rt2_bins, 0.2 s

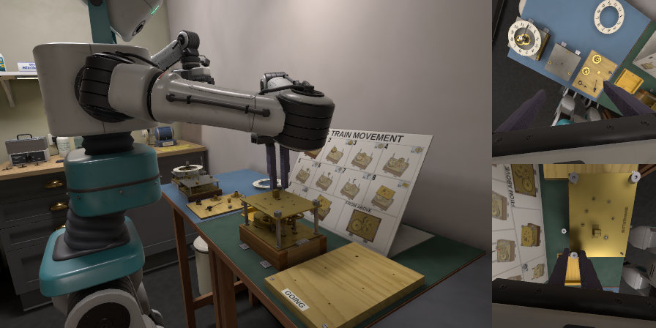R 427 -161 134, 0 0 -100, -99 15 0, 22. L 353 239 317, 0 0 -100, 61 -79 0, 128. Base. Camera 1 -772 357, 46 86 -21, 87 -49 -7

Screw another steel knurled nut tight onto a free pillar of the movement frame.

0 128 128 128 128 128 169 211 128 128 128 128 128 128 0 128 128 128
